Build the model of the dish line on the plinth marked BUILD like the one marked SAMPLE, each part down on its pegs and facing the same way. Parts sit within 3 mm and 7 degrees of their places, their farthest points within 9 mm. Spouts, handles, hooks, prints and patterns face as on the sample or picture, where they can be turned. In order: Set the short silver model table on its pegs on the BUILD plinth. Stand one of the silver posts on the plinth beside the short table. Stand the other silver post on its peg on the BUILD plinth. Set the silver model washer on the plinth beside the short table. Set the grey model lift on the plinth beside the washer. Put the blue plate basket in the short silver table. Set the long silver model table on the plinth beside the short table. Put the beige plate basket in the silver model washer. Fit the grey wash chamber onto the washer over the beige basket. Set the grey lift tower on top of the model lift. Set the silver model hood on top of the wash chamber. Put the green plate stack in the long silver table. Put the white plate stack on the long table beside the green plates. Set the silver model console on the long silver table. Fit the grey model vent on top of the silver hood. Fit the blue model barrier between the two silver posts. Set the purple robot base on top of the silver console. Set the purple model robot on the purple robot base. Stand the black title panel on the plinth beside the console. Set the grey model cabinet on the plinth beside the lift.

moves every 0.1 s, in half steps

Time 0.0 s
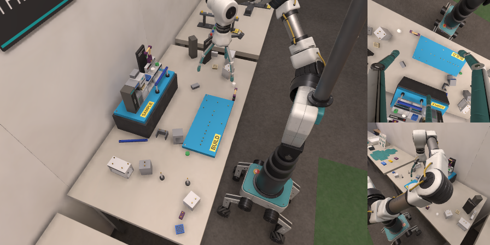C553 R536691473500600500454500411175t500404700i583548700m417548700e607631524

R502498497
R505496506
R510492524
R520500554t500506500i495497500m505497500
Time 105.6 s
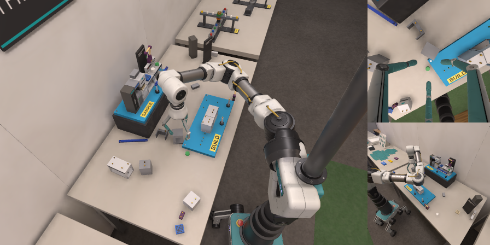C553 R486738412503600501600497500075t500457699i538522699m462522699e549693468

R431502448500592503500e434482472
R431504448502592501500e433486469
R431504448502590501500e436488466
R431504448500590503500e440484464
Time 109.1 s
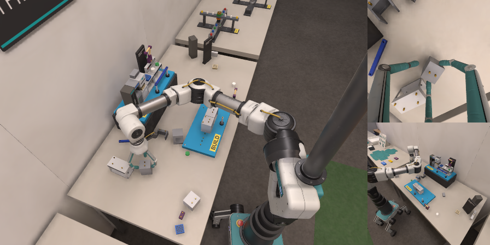C553 R443757383500600501506501400061t500465699i533519699m468518699e510695440

Rt500511500i501500500m500501500
Rt500511501i501502500m499502500
Rt500511501
Rt500507500i498500500m501500500
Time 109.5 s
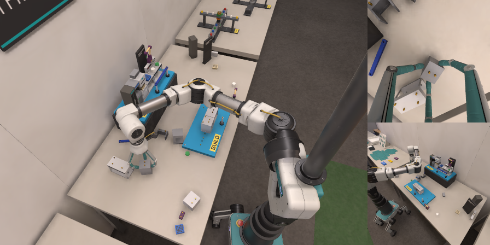C553 R443757384500600501506501400052t500479700i533519700m467519700e510695440

Rt500501498i492496499m508496499
Rt500505496i484491496m516491496
Rt500512495i476487494m524487494
Ri476489494
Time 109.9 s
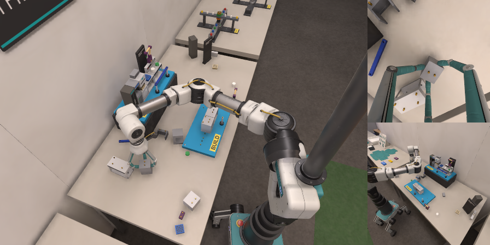C553 R443757384500600501506501400046t500482698i531516699m469516699e510695440

Rt500512496m523490494
hold
Ri477490494
hold
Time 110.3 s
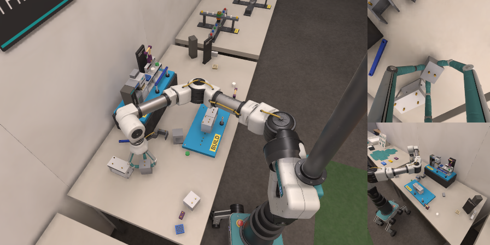C553 R443757384500600501506501400045t500483697i531516699m469515699e510695440

Rt500511497
hold
R504496498
R517484497500498500500
R534470497500494500500
R567462496500478500500
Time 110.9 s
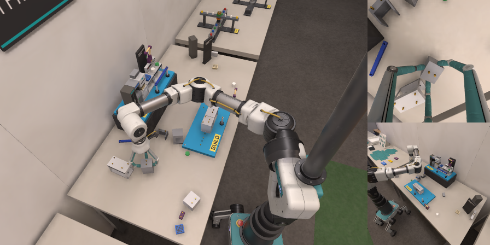C553 R447754384500600501508501400045t500483697i531516699m469515699e511695442

R594464496500456500500
R606472497500434500500
R600480498501420498500
R593486498501412498500i476491494m524491494
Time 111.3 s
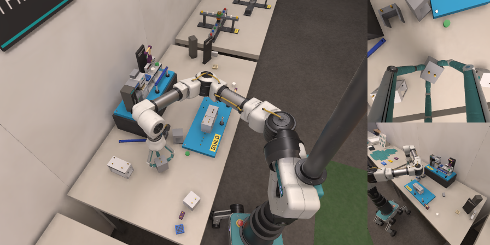C553 R464749383499600501548501412045t500483697i531516699m469515699e519693449

R586488500501408498500e543492536
R585488505500408497500e548492539
R585488512500408497500
R582488519501408496500
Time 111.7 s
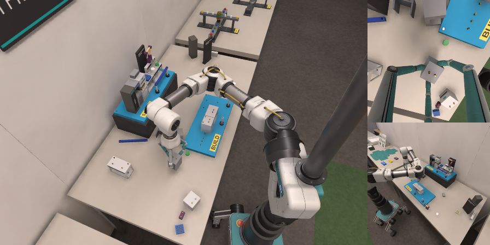C553 R479748385499600501588501452045t500483697i531516699m470516699e527692456

R580488526502408497500
R575488532501408498500
R572488540501408498500
R568488549500408497500
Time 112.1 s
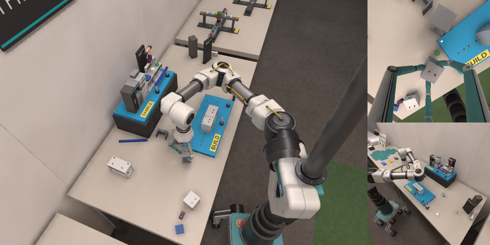C553 R491747390499600501600501500045t500483697i531516699m470516699e538691463

R562488554501408496500
R558488559501408496500
R553488563502408497500
R551488566501408498500
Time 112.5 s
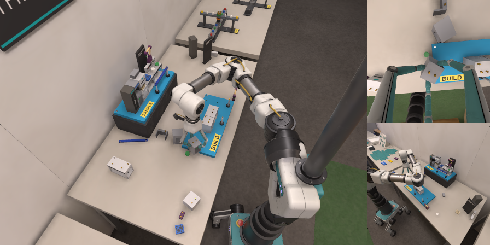C553 R503745403500600502580499560045t500483697i531516699m470516699e553690469

R552490572500410497500
R555496581500420497500
R559502586501434496500t500509497i475491493m525491493
R549510572501458498500
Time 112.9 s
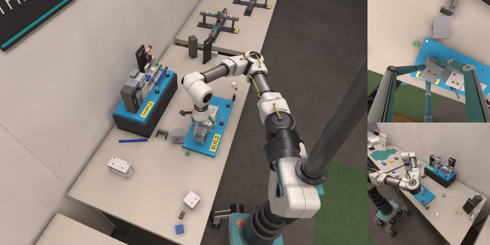C553 R513745418501600502544498590045t500483697i531516699m470516699e575687474

R537516548501478498500
R518514523
hold
hold
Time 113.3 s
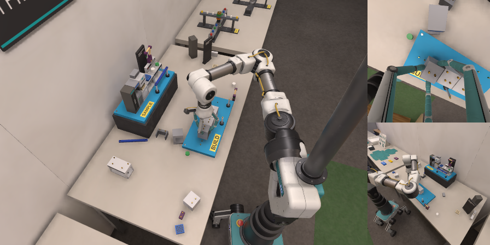C553 R516747422501600502538498592045t500483697i531516699m470516699e585685474

R501498498
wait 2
R504498501i475492493m525492493
R505502503500500503500
R507504507
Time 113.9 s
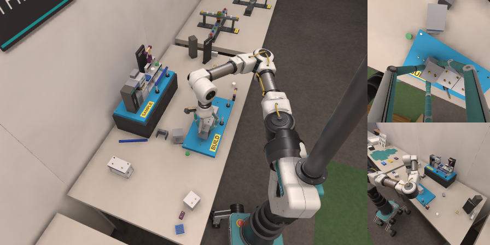C553 R516748423501600502539498592045t500483697i531516699m470516699e586684474

R507504507
R505506503
R503508500
R501510498
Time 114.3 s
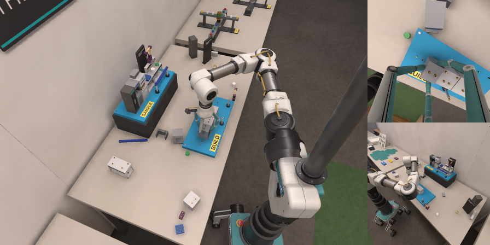C553 R517750424500600502539498592045t500483697i531516699m470516699e588684474

R501510498
R502510497
R502512497
R501512498
